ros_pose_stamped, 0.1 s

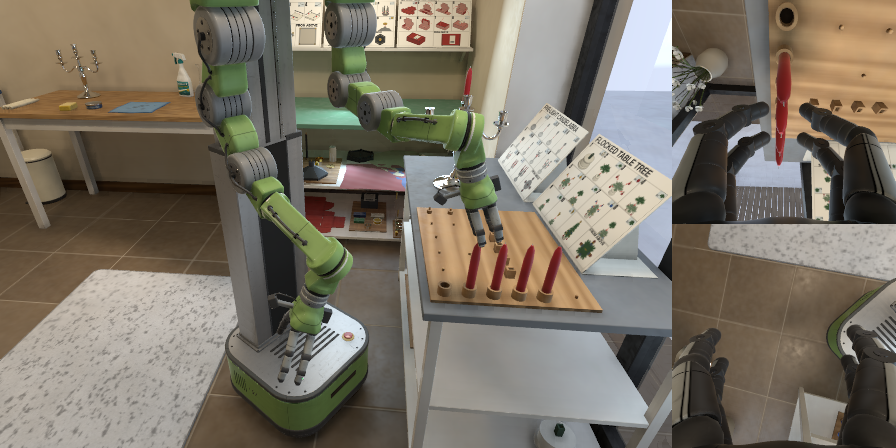R 340 -329 677, -20 -34 -92, -75 66 -8, 126, tips 18 -74 147, 18 74 147, -18 74 147, -18 -74 147. L 592 69 904, 28 21 -94, -60 80 0, 30, tips 19 23 146, 18 -23 147, -18 -23 146, -18 23 146. Base. Camera 850 -750 1379, -57 66 -49, 76 65 -1
right_pose: {position: {x: 0.3403, y: -0.3291, z: 0.6773}, orientation: {x: 0.398, y: -0.895, z: 0.117, w: 0.165}}
right_gripper: {position: 0.1261}
right_thumb: {thumb_x: 0.0184, thumb_y: -0.0739, thumb_z: 0.1467}
right_index: {index_x: 0.0184, index_y: 0.0738, index_z: 0.1467}
right_middle: {middle_x: -0.0184, middle_y: 0.0737, middle_z: 0.1467}
right_ring: {ring_x: -0.0184, ring_y: -0.0737, ring_z: 0.1467}
left_pose: {position: {x: 0.5918, y: 0.0695, z: 0.9044}, orientation: {x: -0.311, y: 0.934, z: 0.055, w: 0.167}}
left_gripper: {position: 0.0303}
left_thumb: {thumb_x: 0.0186, thumb_y: 0.0229, thumb_z: 0.1461}
left_index: {index_x: 0.0184, index_y: -0.0234, index_z: 0.1466}
left_middle: {middle_x: -0.0184, middle_y: -0.0230, middle_z: 0.1463}
left_ring: {ring_x: -0.0184, ring_y: 0.0230, ring_z: 0.1462}
base: {forward: 0.0000, left: 0.0000, turn_left: 0.000}

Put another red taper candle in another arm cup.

right_pose: {position: {x: 0.3403, y: -0.3290, z: 0.6773}, orientation: {x: 0.398, y: -0.895, z: 0.117, w: 0.166}}
right_thumb: {thumb_x: 0.0184, thumb_y: -0.0738, thumb_z: 0.1467}
right_index: {index_x: 0.0184, index_y: 0.0736, index_z: 0.1467}
right_middle: {middle_x: -0.0184, middle_y: 0.0736, middle_z: 0.1467}
right_ring: {ring_x: -0.0184, ring_y: -0.0736, ring_z: 0.1467}
left_pose: {position: {x: 0.5927, y: 0.0694, z: 0.8735}, orientation: {x: -0.311, y: 0.934, z: 0.055, w: 0.168}}
left_thumb: {thumb_x: 0.0186, thumb_y: 0.0230, thumb_z: 0.1461}
left_index: {index_x: 0.0184, index_y: -0.0233, index_z: 0.1466}
left_middle: {middle_x: -0.0184, middle_y: -0.0229, middle_z: 0.1462}
left_ring: {ring_x: -0.0184, ring_y: 0.0228, ring_z: 0.1462}
base: {forward: -0.0001, left: 0.0001, turn_left: 0.000}
